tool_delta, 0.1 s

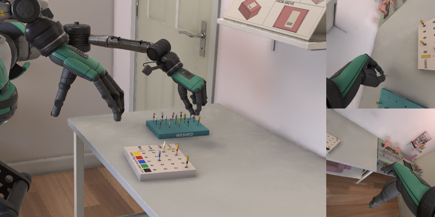R -134 320 996, 0 100 0, 100 0 7, 96, tips 15 -12 123, 21 106 124, 4 106 125, -13 107 122, -28 104 102. L 119 506 1621, 21 97 13, -82 11 56, 0, tips 15 -38 124, 16 -56 125, 7 -44 73, -10 -41 64, -21 -40 58. Camera 614, 1 30 96, 100 -4 0

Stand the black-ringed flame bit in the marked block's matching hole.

R500500500 L554485490500500498500t500499500i500501500m500500500r500500500l500500500
